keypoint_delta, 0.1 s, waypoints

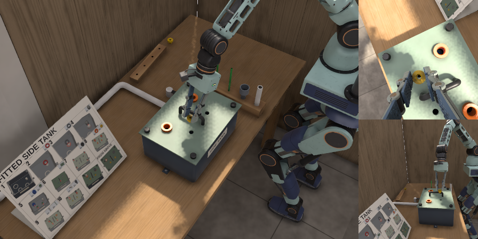R 33 1084 902, -24 94 -25, -71 0 70, 26. Base. Camera 1324, -1 78 63, 100 1 0

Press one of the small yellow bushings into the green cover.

R502506495483499519520499482 B500500500
